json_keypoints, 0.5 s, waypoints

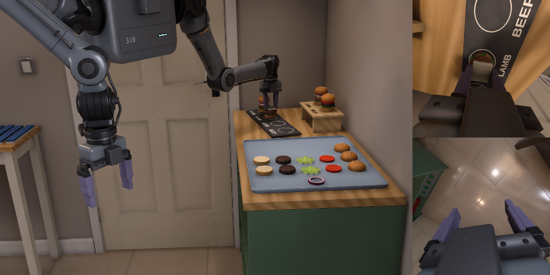R 352 -402 1045, 0 0 -100, 0 -100 0, 94. L 49 770 926, 0 0 -100, -64 -76 -1, 37. Base. Camera 1095 -907 1460, -62 71 -33, 76 64 -6
{"right": {"points": [352.4, -401.7, 1165.3, 352.4, -344.6, 1045.4, 352.4, -458.6, 1045.3]}, "left": {"points": [48.6, 769.2, 1046.2, 30.7, 747.8, 926.1, 67.6, 791.6, 926.4]}, "base": [0.0, 0.0, 0.000]}

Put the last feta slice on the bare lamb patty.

{"right": {"points": [352.5, -401.7, 1165.4, 352.5, -344.7, 1045.4, 352.6, -458.7, 1045.4]}, "left": {"points": [49.1, 768.9, 1045.0, 21.6, 736.6, 924.8, 77.2, 802.5, 925.3]}}
